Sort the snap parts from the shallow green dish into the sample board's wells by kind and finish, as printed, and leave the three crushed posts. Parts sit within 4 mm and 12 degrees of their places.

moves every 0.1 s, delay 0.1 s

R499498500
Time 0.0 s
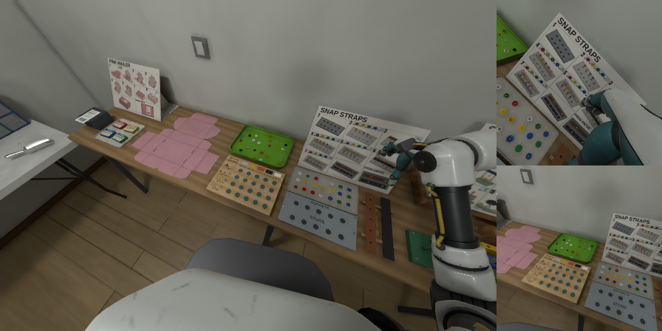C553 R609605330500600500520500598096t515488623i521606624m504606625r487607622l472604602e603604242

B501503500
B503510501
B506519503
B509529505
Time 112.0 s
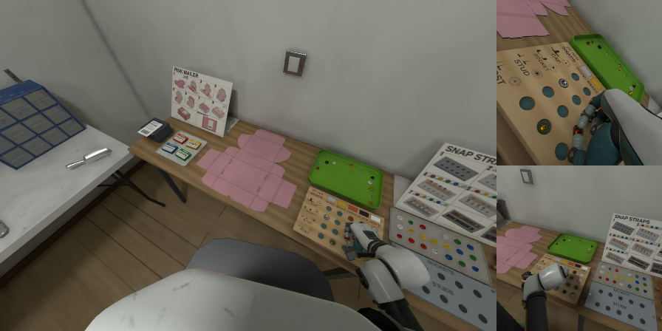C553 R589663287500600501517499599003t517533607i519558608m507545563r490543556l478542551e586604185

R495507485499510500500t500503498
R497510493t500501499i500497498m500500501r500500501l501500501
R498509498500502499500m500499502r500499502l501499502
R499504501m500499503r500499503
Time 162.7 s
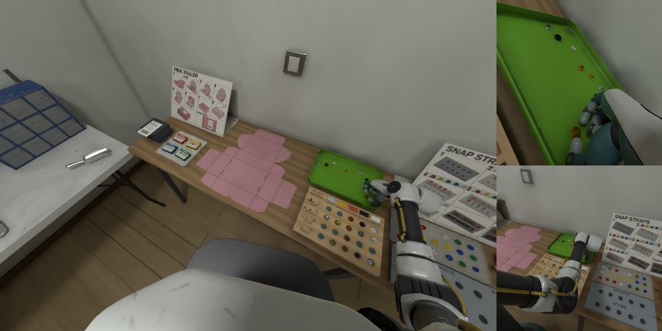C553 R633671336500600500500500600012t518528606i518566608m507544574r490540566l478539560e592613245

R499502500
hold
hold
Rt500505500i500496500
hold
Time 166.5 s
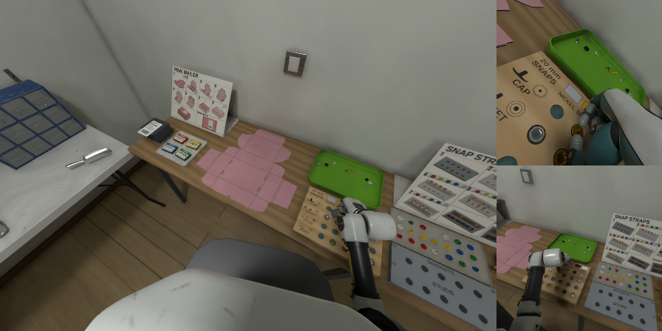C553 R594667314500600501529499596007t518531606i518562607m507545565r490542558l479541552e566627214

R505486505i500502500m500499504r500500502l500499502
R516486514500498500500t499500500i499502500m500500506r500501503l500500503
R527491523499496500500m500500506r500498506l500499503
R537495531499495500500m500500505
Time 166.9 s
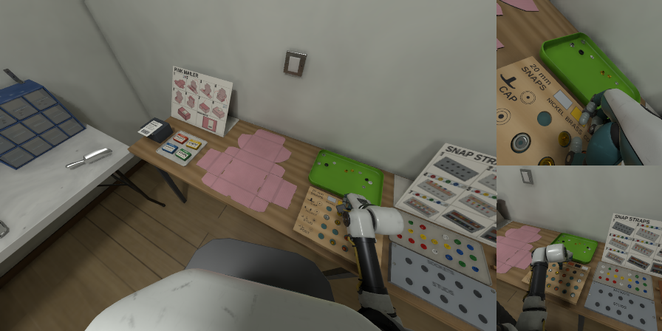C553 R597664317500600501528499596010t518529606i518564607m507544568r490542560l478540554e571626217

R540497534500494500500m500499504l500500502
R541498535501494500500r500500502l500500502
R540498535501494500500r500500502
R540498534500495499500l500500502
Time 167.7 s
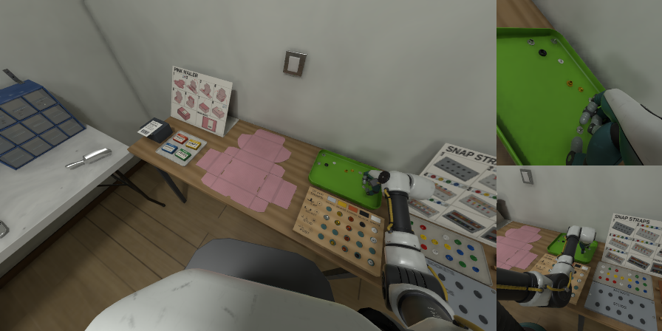C553 R631663344500600500512500599010t517529606i517565607m507543574r490540566l479540559e588615250

R511505511
R505504505
hold
Rl501500500
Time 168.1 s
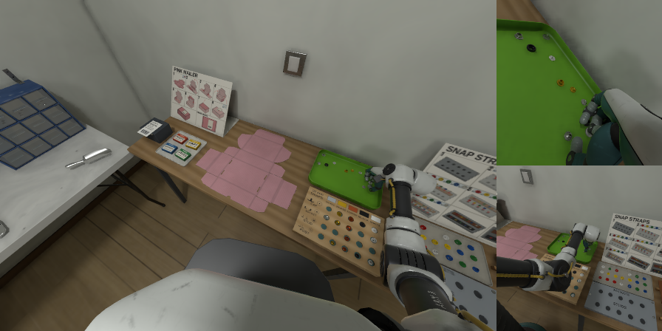C553 R636665349500600500510500600010t517529606i517565607m507543574r490540566l478539559e589610259

hold
hold
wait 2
R499497498
hold
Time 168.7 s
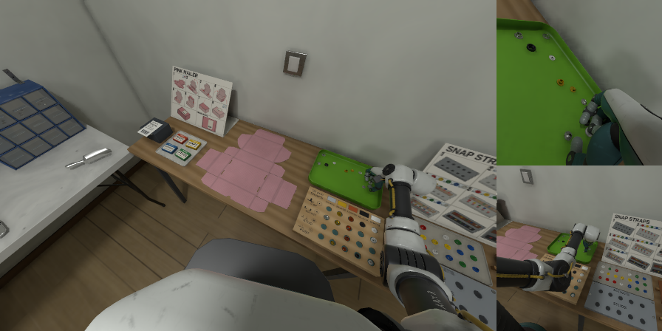C553 R636665349500600500510500599010t517529606i517565607m507543574r490540566l479539559e589610259

hold
hold
R498504499
R498510499
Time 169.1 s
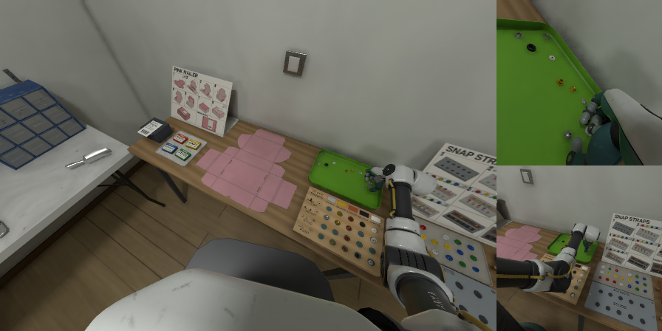C553 R636665348500600500510500599010t517529606i517565607m507543574r490540566l479539559e589610259

R498513500
R498512500
R498509500
R499506499
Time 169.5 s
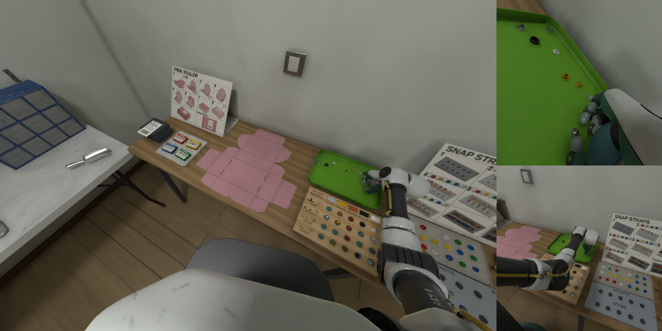C553 R635671348500600500510500599010t517529606i517565607m507543574r490540566l479539559e587611261

hold
R499499499
hold
Ri500500501
hold
Rt500505500i500496501
Ri500495500
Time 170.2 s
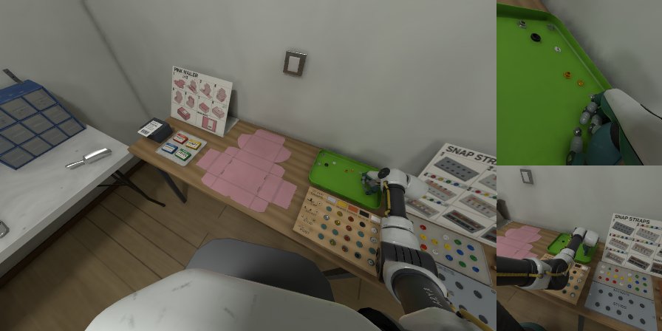C553 R635672348500600500510500599010t517529606i518565608m507543574r490540566l479539559e587610261

hold
Ri501495500
Rt500501500i500495500
Rt500497500
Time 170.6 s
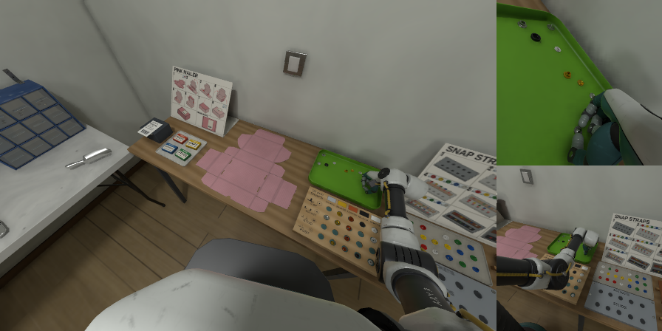C553 R635672348500600500510500599002t517534606i518559608m507543574r490540566l479539559e587610261

Rt500499499i500500499
Rt500503498i500498498m500500498r500500498l500500498
Rt501506498i501496498m500500497r500500497
Rl501500497
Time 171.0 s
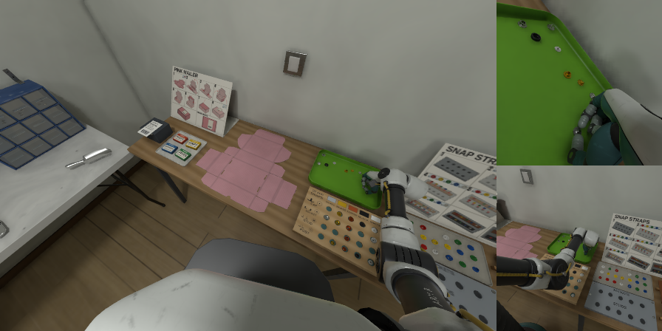C553 R635672348500600500510500599003t517533606i518558607m507543573r490540565l479539558e587610261

Rm500500497r500500497
Rt500504498m500500497r500500497l501501498
Rm500500497l500500498
Rm500500497r500500497l500500498
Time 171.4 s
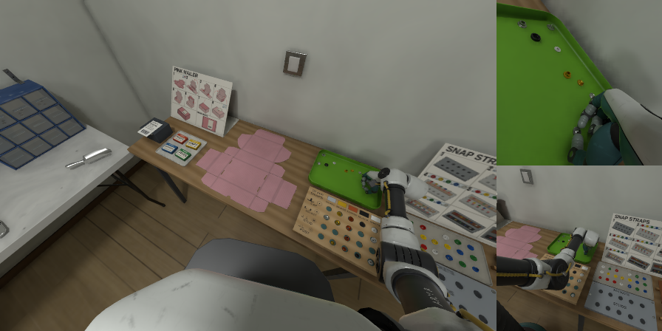C553 R636672348500600500510500599002t518533606i519558608m507544569r490540562l479540556e587610261

Rm500500497l500500498
R499497500
R499489500m500500497r500501497l500501498
R497480498
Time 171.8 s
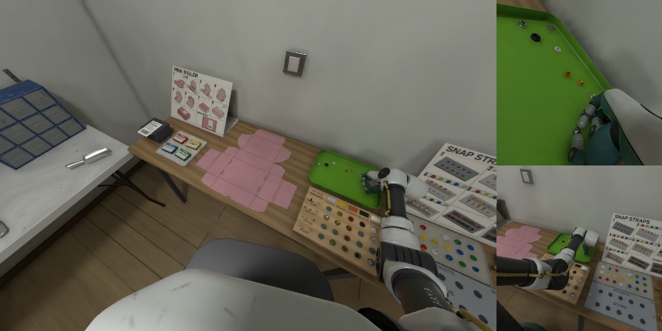C553 R635672348500600500510500599002t517533606i519558608m507544566r490540559l479540553e587610261

R488474489501499500500t500502498i500497498m500501498
R476475479t500501499i500497499m500501501r500502500l500501500
R464483469500498500500m500500502r500501501l500500501
R457492464t500502499i501497498r500501502l501500502
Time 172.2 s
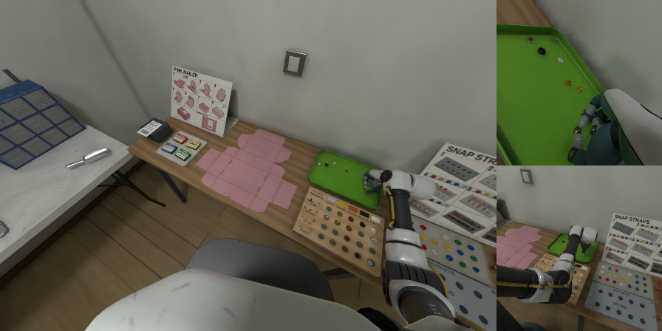C553 R629663343501600501509499600003t518533606i518558608m507544565r490542557l478541552e588614251

R453499461499498501500i501496498
R453499462500498501500t500503499
R454499462500497501500t500503498m500501499r500500499l500500499
R453500462i501495497m500501498r500501498l500501498
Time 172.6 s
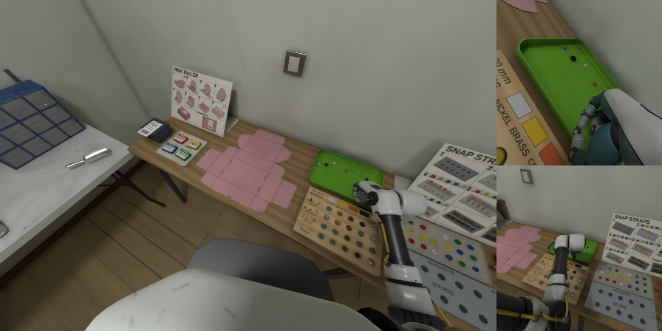C553 R611662328501600501506499600002t517533607i519558608m507544566r490542559l479541554e586620231

R454500462499498500500t501504498
R454500462499498500500i501494497m500500498r499501498
R454499463500498501500l500500499
R454499463500498501500
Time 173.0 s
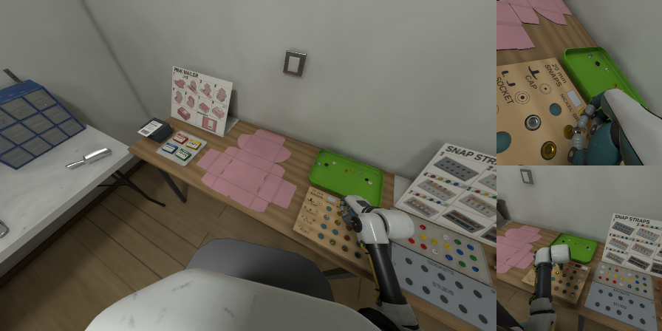C553 R593662312501600501504499600003t518533607i519558608m507545564r490543557l479542552e578622212

R456500464499498501500
R458501466499498500500
R463503471499498500500
R471505478500498500500t500505498
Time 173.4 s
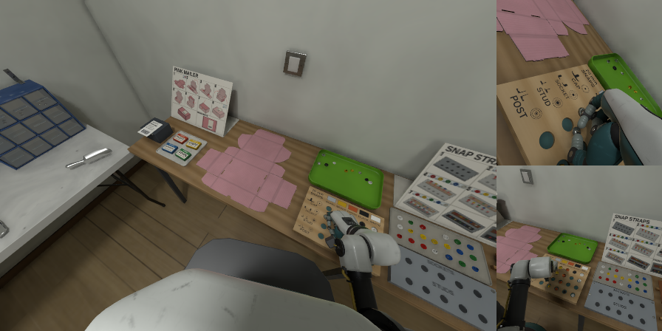C553 R575663298500600501501499600003t518533607i519558608m507545563r489543557l478541551e561623198

R482509487t500504498i501495498
R492511495t499503499i500497499m500500502r500499501l500500501
R498508500m500500503r500499502l501499502
Ri500497498m500499503r500499503l501499503
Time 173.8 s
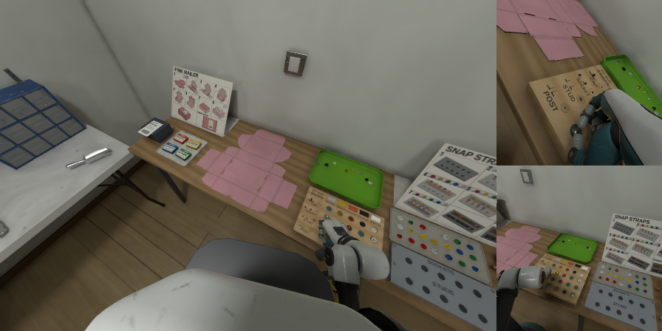C553 R569667292500600501500499600003t517533607i518558608m507545564r490542557l478541552e548623192

Rt501503498m500499503
hold
hold
R499499501
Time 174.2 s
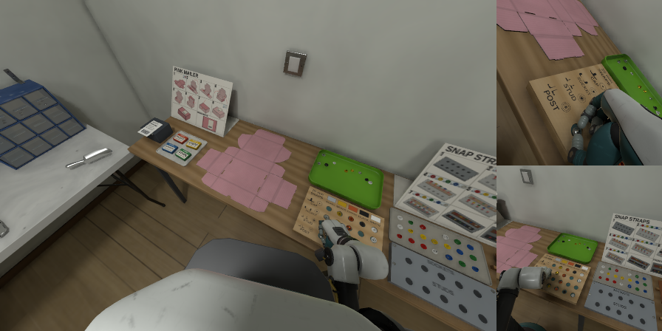C553 R569667292500600501500499600002t518533607i518558608m507543567r490542560l479540554e548623192

hold
R500500502
hold
hold
hold
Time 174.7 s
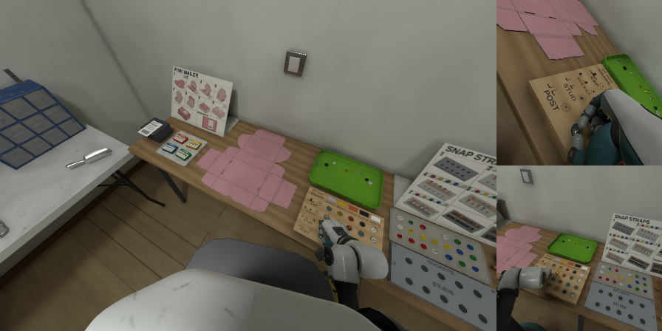C553 R569667293500600501500499600002t518533607i518558608m507543567r490542560l479540554e548623193

R499500502t500501499i501498499
Rt499500500i500499500
Rt500498500i500502500
R499498501t500495500i499505500
R500492504t500494501i499508500m500500502r500499502l500500501
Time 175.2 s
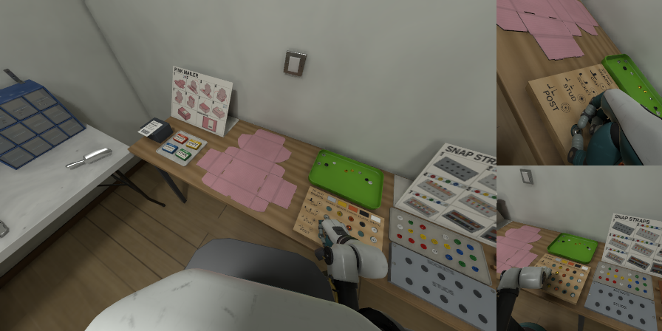C553 R569667293500600501500499600003t517533607i518558608m507543568r490542560l479540554e548623193

R501486510500501500500t500497500m500500504r500498503l500500502
R505486525500503500500m500500505r500498503
R509491540499505500500t500501499r500499503l500500502
R512496551499506500500i500499500m499500503
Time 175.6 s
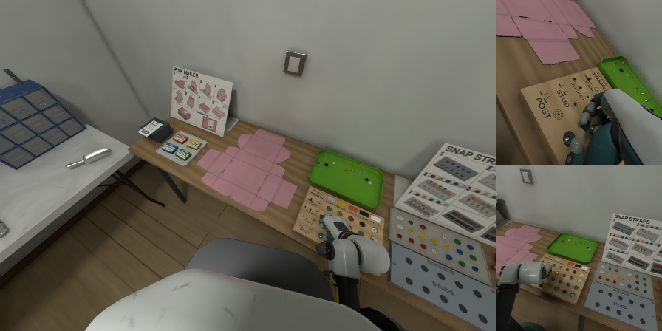C553 R570663297500600501501499600011t517528607i517566608m507543571r490540562l478540556e548625198

R513498555500507500500i500499500r500500502l500500502
R513499556500507500500r500500502
R513498556500507500500
R513498556500507499500r500501501l500499501
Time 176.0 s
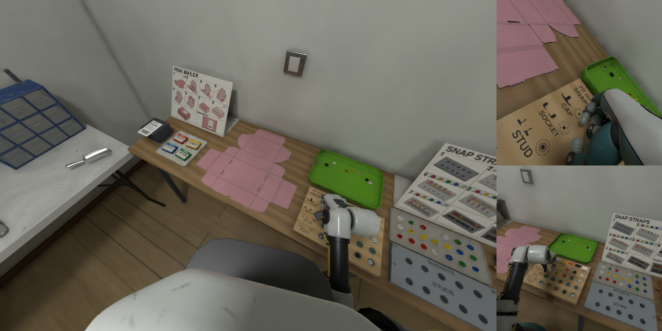C553 R576663318499600500511500599010t517528606i518565608m506543574r490540565l478540558e548631221

R514498556501507499500
R513499555501507499500l501499501
R513498555500507499500
R513498556500508500500
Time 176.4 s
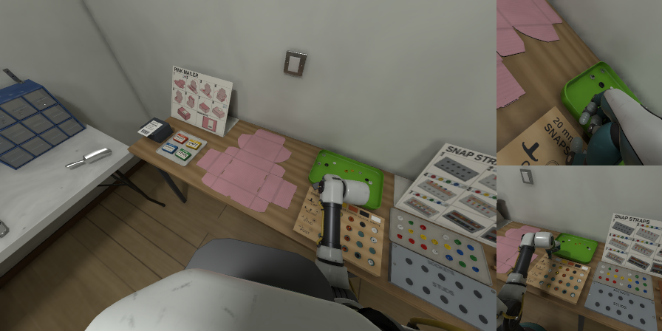C553 R582663341500600500520500598010t517529606i518565608m506543574r490540566l478539559e550630245

R513498556501508500500
R513499554501507499500
R513498552501507499500
R511499547501506499500
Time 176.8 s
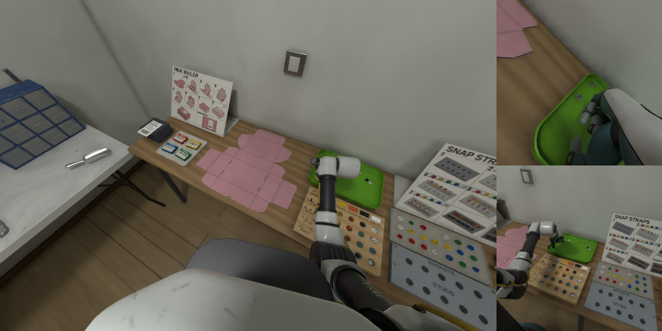C553 R587663364499600500530501595010t517529606i518565608m506543574r490540566l479539559e552621267

R509501539501505499500
R506504528501504499500
R504505518
R501504508
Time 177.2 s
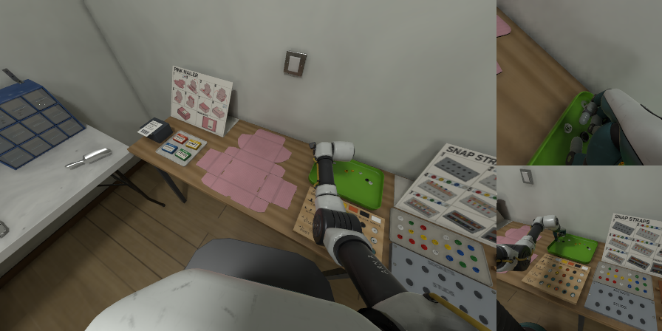C553 R592664381500600500537500593010t517529606i518565608m506543574r490540566l479539559e555609284

R500500502501501500500
hold
hold
hold
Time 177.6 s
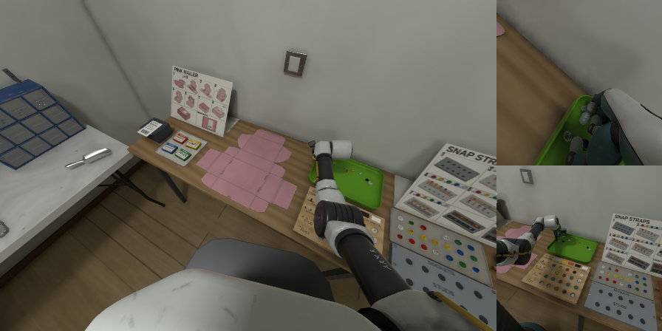C553 R592665383500600500539500592010t517529606i518565608m506543574r490540566l479539559e555606286

R499499499
hold
R499499498
hold
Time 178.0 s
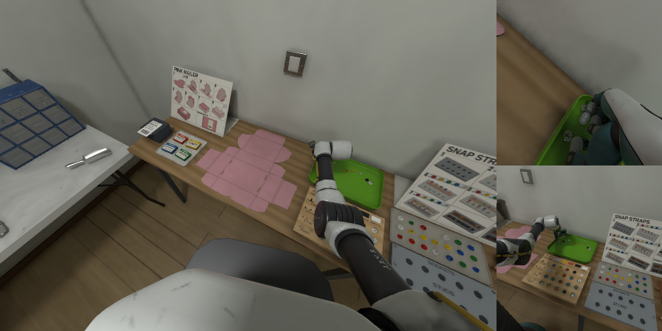C553 R592665383500600500539500592010t517529606i518565608m506543574r490540566l479539559e555606286

R499498498
hold
hold
hold
R498504499
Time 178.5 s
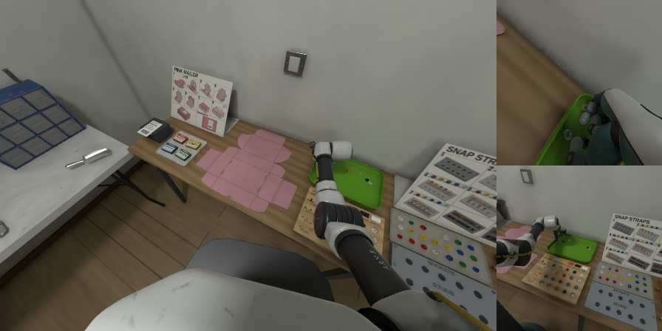C553 R592665383500600500539500592010t517529606i518565608m506543574r490540566l479539559e555607286

R497509500
R497513500
R498512500
R499510499
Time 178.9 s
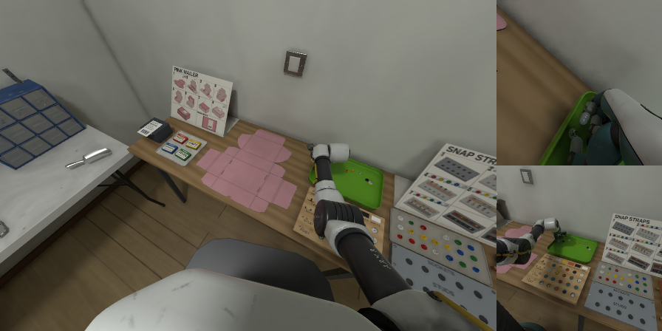C553 R592670383500600500539500592010t517529606i518565608m506543574r490540566l479539559e555606287

R499506499
hold
hold
Rt500505500i500495500
hold
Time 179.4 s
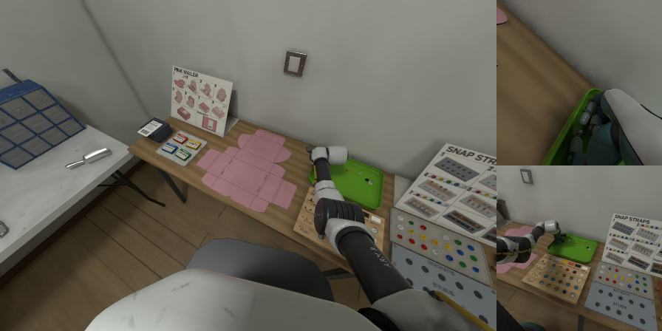C553 R592672383500600501539500592010t517529606i518565608m506543574r490540566l479539559e555605288

hold
Rt500502500i501495500
hold
Rt500498499i500499499
